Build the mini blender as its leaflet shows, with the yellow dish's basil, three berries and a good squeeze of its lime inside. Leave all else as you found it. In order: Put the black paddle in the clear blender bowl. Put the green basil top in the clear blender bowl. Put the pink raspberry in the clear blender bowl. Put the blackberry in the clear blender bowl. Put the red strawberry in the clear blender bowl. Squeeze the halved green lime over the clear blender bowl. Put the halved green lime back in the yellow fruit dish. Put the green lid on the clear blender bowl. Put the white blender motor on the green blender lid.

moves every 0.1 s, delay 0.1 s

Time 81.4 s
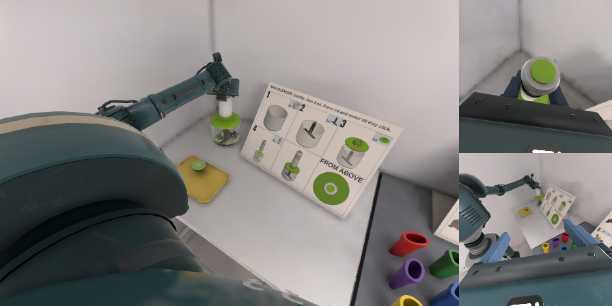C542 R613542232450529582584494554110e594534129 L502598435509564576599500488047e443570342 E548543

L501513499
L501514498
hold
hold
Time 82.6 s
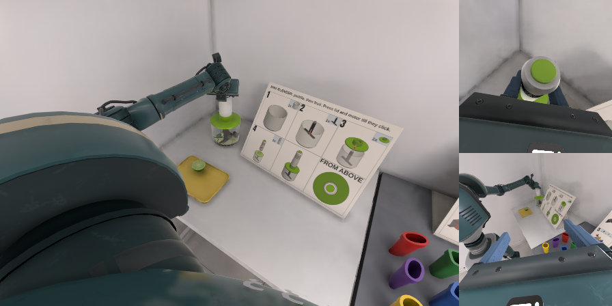C542 R613542232450529582584494554110e594534129 L502598435509564577599500488047e442570342 E548543

hold
hold
hold
L501508498
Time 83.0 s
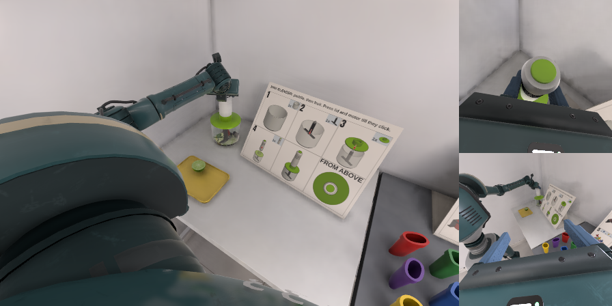C542 R613542232450529582584494554110e594534129 L502598435509564577599500488047e442570342 E548543

L501503499497500500521
L501502499
hold
hold
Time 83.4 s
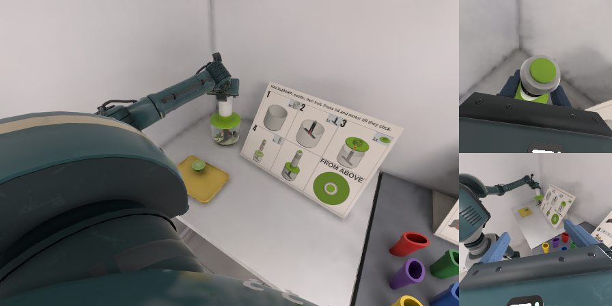C543 R613542232450529582584494554110e594534128 L502599434509565575599499488064e443570341 E548543

L500499499500500500522
L499495492
L498489483501500500500
L496481471
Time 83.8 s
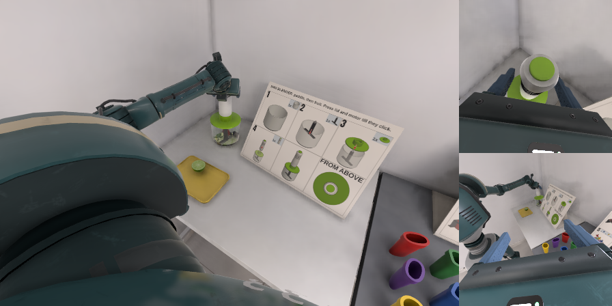C543 R613542232450529582584494554110e594534128 L502597432509565575599499488090e439568341 E548543

L496477462501500500500
L496479458501500500500
L496485458
L497490466500500500500
